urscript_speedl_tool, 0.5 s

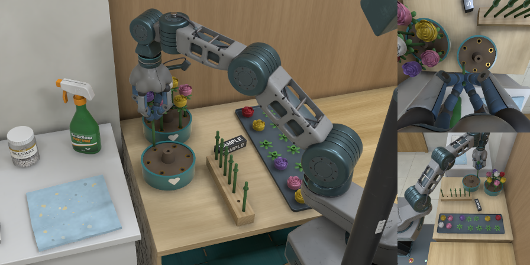R -111 872 1154, 0 100 0, -44 0 -90, 3, tips 0 -11 158, 11 0 157, 0 11 158, -11 0 157. Base. Camera 1059, 1 63 78, 100 -2 0

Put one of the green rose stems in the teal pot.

speedl(in_tool([0.003, 0.000, 0.019, 0.00, 0.00, 0.00]), a=5)
rq_move(255)
set_thumb([0.000, 0.000, 0.000])
set_index([0.000, 0.000, 0.000])
set_middle([0.000, 0.000, 0.000])
set_ring([0.000, 0.000, 0.000])
set_base([0.000, 0.000, 0.000])
